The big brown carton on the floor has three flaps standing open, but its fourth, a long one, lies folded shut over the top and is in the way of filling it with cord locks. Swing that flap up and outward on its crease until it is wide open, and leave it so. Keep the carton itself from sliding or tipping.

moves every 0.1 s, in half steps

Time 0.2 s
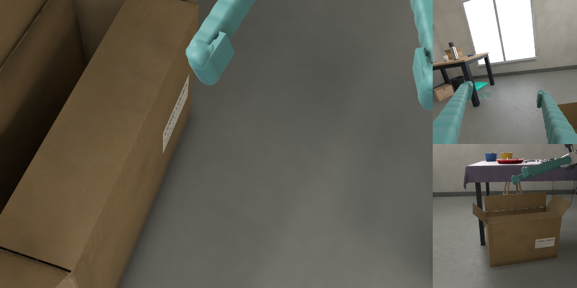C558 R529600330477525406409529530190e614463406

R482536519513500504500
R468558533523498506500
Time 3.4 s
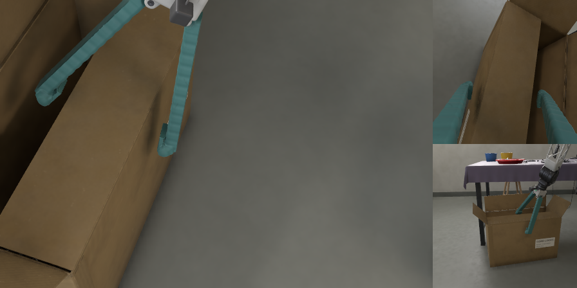C558 R468700382461590482409464519190e581496389

R496558501
R509528497
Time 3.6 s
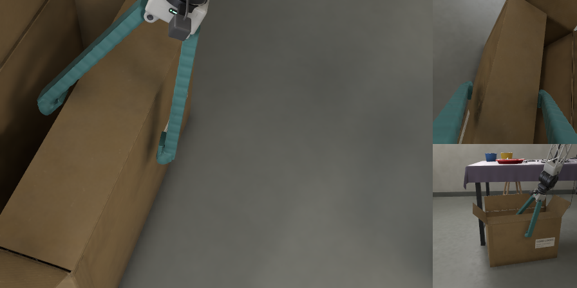C558 R468706382461590482409464519190e578501389

R517504495
R517486495
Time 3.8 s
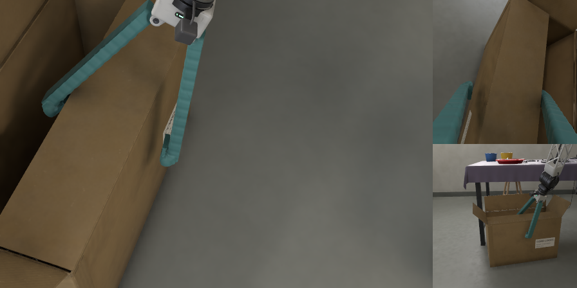C558 R469705381460590483409463520190e578500389

R513482496
R509470497
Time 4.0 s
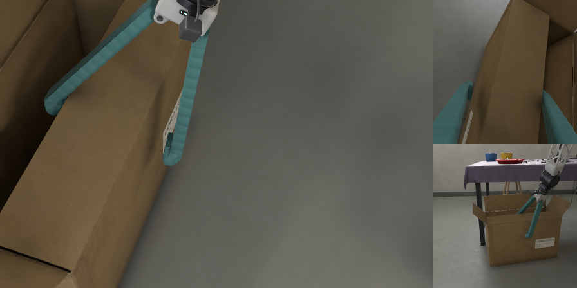C558 R471703381460590483409463520190e579499389

R507460497
R511446496
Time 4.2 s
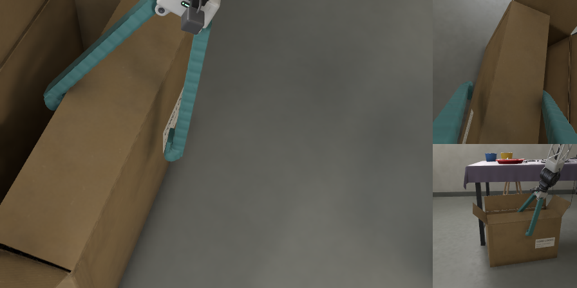C558 R472698381460590483409463520190e581495388

R515438495
R526430492498500498500
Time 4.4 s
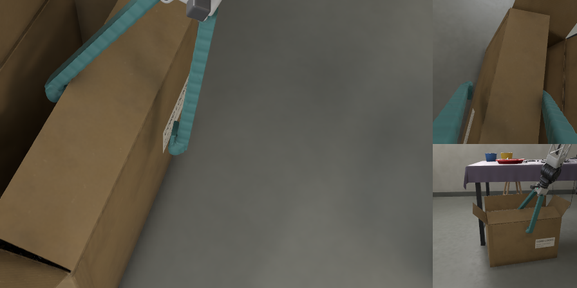C558 R474692380460590483409464520190e584490387

R537428488499500496500
R551426485499500496500
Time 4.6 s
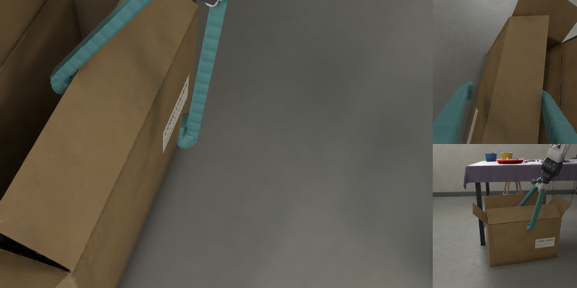C558 R478684379462591482408465520190e589484386

R562432481499500494500
R575442477497500493500
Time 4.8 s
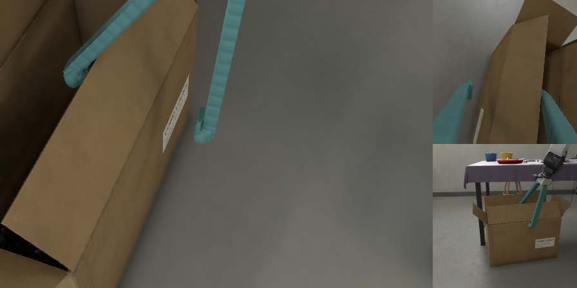C558 R485677376463591482408467521190e595477385

R584452472497498493500
R592470472497498491500
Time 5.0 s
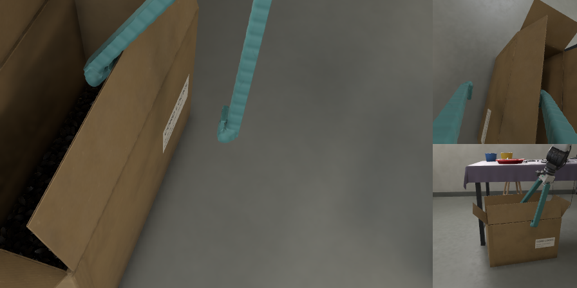C558 R492673374464591482408468521190e601470383

R599490471497498491500
R599512469497500491500
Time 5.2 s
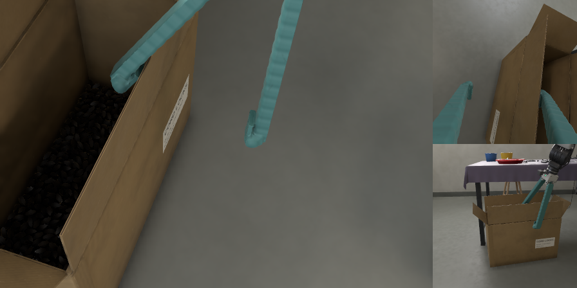C558 R505672371466592481407470521190e606465382

R595524470497500491500
R578534475498498489500
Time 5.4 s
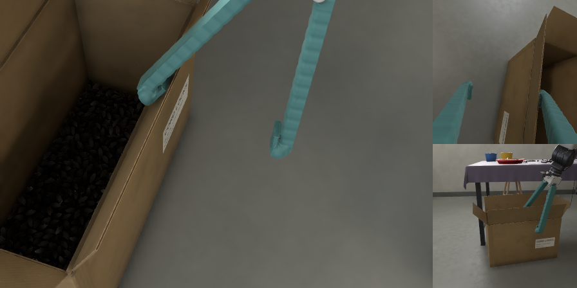C558 R514674368469593481406473521190e608463380

R560534482495498491500
R550532482495500491500
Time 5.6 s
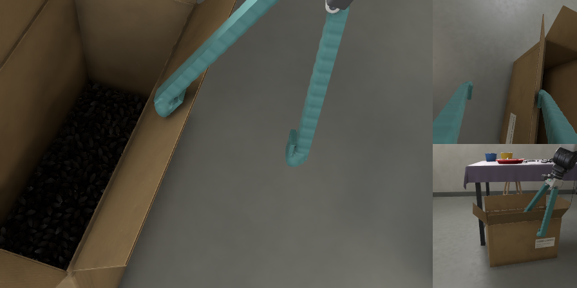C558 R520678366471593479405475521190e608464380

R547530486497500491500
R543534485499498492500
